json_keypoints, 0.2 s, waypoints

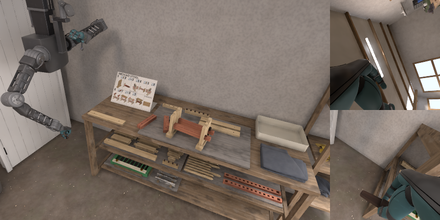R 154 -252 602, -1 -4 -100, 31 95 -4, 3, tips 16 35 124, 16 61 125, 7 45 62, -10 43 56. L 391 -264 1459, 69 -72 1, 64 61 -47, 22, tips 16 -21 124, 15 -72 125, 7 -43 74, -10 -40 66. Base. Camera 1053 -1555 1811, -4 85 -52, 99 10 9
{"right": {"points": [155.1, -247.5, 722.1, 150.6, -262.9, 602.6, 157.8, -240.8, 601.7], "thumb": [15.9, 34.9, 124.0], "index": [15.6, 61.3, 125.0], "middle": [6.7, 45.1, 62.2], "ring": [-10.3, 43.4, 55.7]}, "left": {"points": [308.6, -177.0, 1458.0, 404.7, -251.2, 1448.8, 378.0, -276.6, 1468.5], "thumb": [15.6, -21.0, 124.4], "index": [14.9, -72.4, 125.5], "middle": [6.6, -43.3, 74.2], "ring": [-9.8, -40.4, 66.1]}, "base": [0.0, 0.0, 0.000]}

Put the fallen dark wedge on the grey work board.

{"right": {"points": [187.0, -267.6, 764.3, 183.1, -280.0, 644.6, 189.9, -261.2, 644.1], "thumb": [17.1, 50.1, 118.9], "index": [17.9, 44.6, 119.1], "ring": [-10.3, 43.5, 55.6]}, "left": {"points": [308.6, -177.0, 1458.4, 404.7, -251.2, 1449.1, 378.0, -276.6, 1468.8]}}
